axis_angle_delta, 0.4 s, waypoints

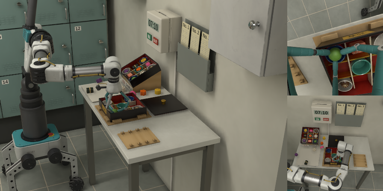R 350 -641 16, 0 0 -100, 72 70 0, 29, tips 0 -21 166, 19 11 167, -17 11 167. Base. Camera -275 -2468 1047, 36 83 -43, 92 -40 0

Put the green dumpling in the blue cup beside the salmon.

position: 0.0 0.0 0.0; rotation: 0.88 0.47 0.11 0.9; gripper: 3.0; thumb: 0.0 -0.1 0.0; index: 0.1 0.0 0.0; middle: -0.1 0.0 0.0
base: 0.0 0.0 0.0
